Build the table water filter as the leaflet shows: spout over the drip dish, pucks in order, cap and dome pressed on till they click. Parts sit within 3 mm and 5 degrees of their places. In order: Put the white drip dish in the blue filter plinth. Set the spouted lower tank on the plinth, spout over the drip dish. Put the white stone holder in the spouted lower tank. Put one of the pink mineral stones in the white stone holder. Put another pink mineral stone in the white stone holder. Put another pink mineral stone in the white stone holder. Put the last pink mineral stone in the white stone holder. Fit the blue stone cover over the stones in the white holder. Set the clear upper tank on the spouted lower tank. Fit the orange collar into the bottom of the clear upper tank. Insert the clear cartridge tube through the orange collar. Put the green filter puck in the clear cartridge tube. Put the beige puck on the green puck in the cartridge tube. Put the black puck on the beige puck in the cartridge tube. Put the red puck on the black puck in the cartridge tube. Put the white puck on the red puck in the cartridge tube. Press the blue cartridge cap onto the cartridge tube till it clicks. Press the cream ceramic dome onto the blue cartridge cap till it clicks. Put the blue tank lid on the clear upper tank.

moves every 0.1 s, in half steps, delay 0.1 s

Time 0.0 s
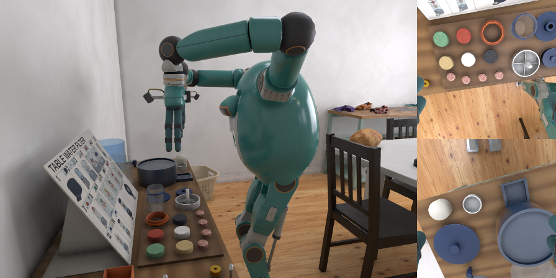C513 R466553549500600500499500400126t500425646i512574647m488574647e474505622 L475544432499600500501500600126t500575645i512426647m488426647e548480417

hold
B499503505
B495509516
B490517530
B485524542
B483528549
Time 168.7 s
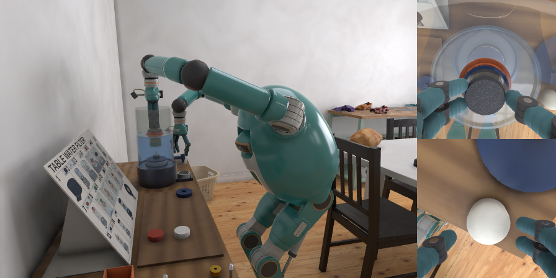C513 R461596583500600500431500572063t500459646i512539647m488539647e489521650 L442548523500600500479500598041t500529646i512472646m488471647e488502465

Lm500498500
hold
hold
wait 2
L500472500501500502500
L500442500501500506500
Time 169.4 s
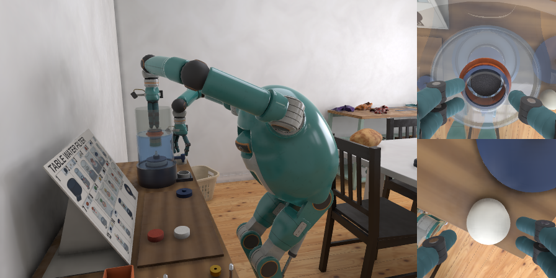C513 R461596583500600500431500572063t500459646i512539647m488539647e489521650 L442546523499600500479499598046t500532646i512469646m488469647e488501466

L500412500504500512500
L503402492504498512500t500501500i500498500m500499500
L508412462503494510500
L514438430499490507500
L517468406497486504500
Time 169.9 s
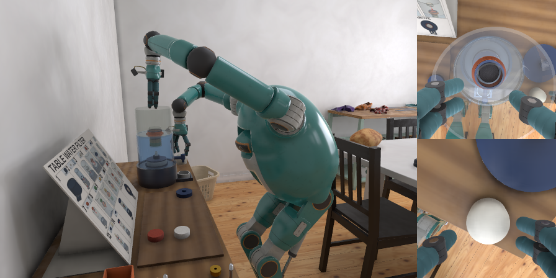C513 R461596583500600500431500572063t500459646i512539647m488539647e489521650 L443524515490599502476496597048t500533646i512468646m488468647e495491460

L518494394496484502500
L518520394496484500500e531506408
L518538399495484503500e533510411
L518558408496482505500
L517572415496482505500
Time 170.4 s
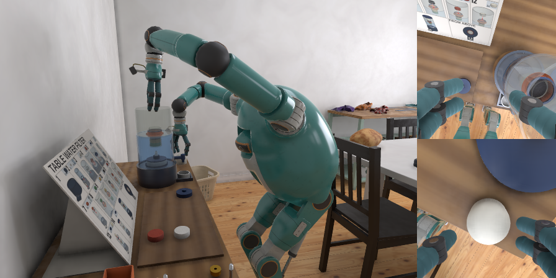C513 R461596583500600500431500572063t500459646i512539647m488539647e489521650 L448530488486599497461498592048t500533646i512467646m488468647e503493436

L515576420496484505500
L515576420496484505500
L514576418496484505500
L514576418496484505500
L515576420496484505500e544528446
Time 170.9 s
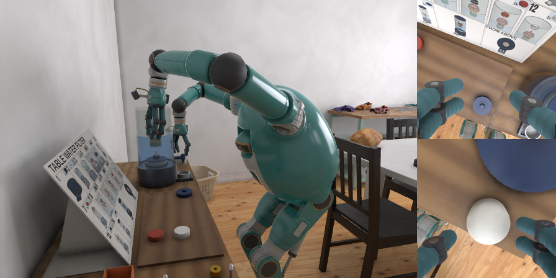C513 R461596583500600500431500572063t500459646i512539647m488539647e489521650 L451551466483598490447499585048t500533646i512467646m488468647e512503418

L517576419496484505500e547524451
L515576420496484505500
L514576418494484505500
L514576418494484505500
L515576420494484505500
